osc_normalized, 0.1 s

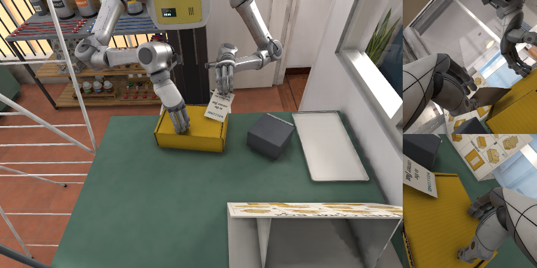R 698 33 94, -2 -3 -100, 87 50 -3, 74, tips 11 6 133, 24 97 135, 7 95 135, -12 97 131. L 609 194 136, 85 3 -52, -52 11 -85, 16, tips 16 -33 134, 25 -65 135, 7 -65 135, -11 -66 131. Base. Camera 1301 173 690, -66 -7 -75, -3 100 -7

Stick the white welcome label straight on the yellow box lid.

[0.000, 0.000, 0.000, 0.000, 0.000, 0.000, -0.47, 0.000, 0.000, 0.000, 0.000, 0.000, 0.000, -0.004, 0.007, 0.000, 0.000, 0.000, 0.000, 0.002, 0.126, 0.034, -0.010, 0.025, -0.034, 0.71, 0.000, 0.000, 0.000, 0.000, 0.000, 0.000, 0.000, 0.000, 0.000, 0.000, 0.000, 0.000, 0.000, 0.000, 0.000]
